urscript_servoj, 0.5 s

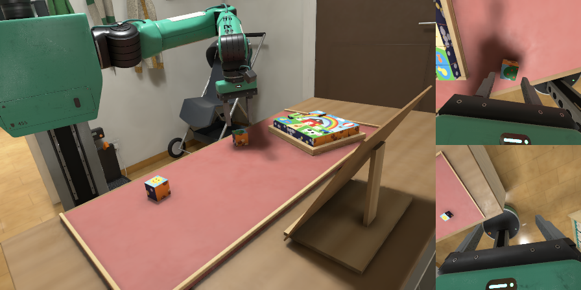R joints 116 45 -90 107 -67 102 -116, 515 -199 330, 0 0 -100, 0 -100 0, 110. L joints 66 102 -75 130 88 -81 14, 345 490 87, 0 0 -100, -26 -97 0, 55. Torso joints 587. Base. Camera 1077 73 385, -83 38 -41, 46 88 -11
servoj([2.0210, 0.7791, -1.5723, 1.8610, -1.1689, 1.7760, -2.0174]) # right
rq_move(0) # right
servoj([1.1579, 1.7811, -1.3094, 2.2676, 1.5388, -1.4100, 0.2419]) # left
rq_move(128) # left
set_torso([0.587])
set_base([0.000, 0.000, 0.0000])

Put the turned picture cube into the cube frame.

servoj([1.1001, 1.7593, -1.3684, 2.2550, 1.4673, -1.3183, 0.2508]) # left
set_base([0.000, 0.000, 0.0002])
